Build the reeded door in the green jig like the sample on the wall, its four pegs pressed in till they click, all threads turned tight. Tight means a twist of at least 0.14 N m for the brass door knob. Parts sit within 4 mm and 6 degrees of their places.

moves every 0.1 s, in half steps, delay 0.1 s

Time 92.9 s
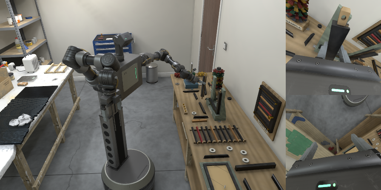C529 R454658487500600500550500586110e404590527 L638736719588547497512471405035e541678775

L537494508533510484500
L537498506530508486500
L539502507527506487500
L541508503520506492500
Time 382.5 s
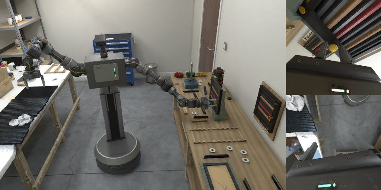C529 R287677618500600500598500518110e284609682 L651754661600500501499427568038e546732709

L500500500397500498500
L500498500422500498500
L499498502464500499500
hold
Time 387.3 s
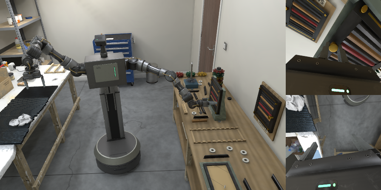C529 R287677618500600500598500518110e284609682 L651755661600500501499536593027e554701694

hold
L500500500503500499518
hold
hold
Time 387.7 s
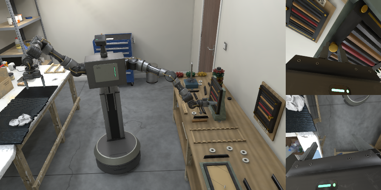C529 R287677618500600500598500518110e284609682 L651755661600500501499536593027e553702694

hold
hold
hold
L497498501497500501500
L487498500491500500500
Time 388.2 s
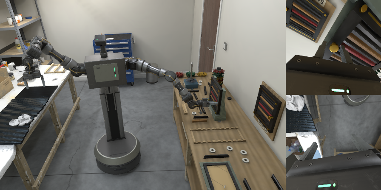C529 R287677618500600500598500518110e284609682 L651755661600500501499536593045e553701694

L473496500485500499500
L460494499478500500500
L451492499472500501500
L448492500470500500500
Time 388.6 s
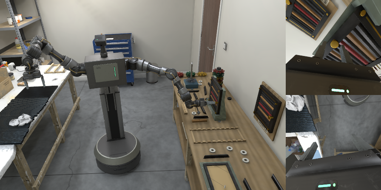C529 R287677618500600500598500518110e284609682 L643754661600500501499550587045e556696699

L453492500471500499500
L462494500476500499500
L473496500485500499500
L487498500494498499500
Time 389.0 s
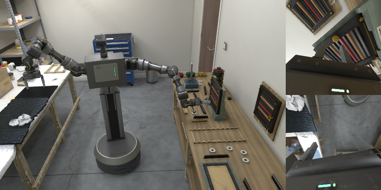C529 R287677618500600500598500518110e284609682 L634752661600500501499564577045e559695704

hold
L500498500498500499500
hold
hold
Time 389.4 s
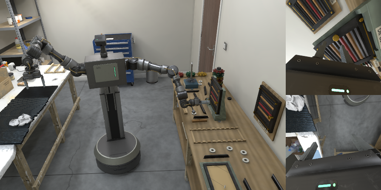C529 R287677618500600500598500518110e284609682 L634752661600500501499565576045e559695704

hold
hold
hold
hold
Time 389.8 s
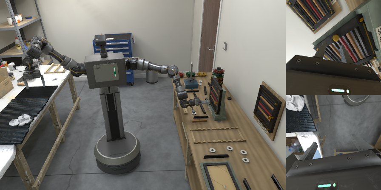C529 R287677618500600500598500518110e284609682 L634752661600500501499565576045e559695704

L500500500
hold
hold
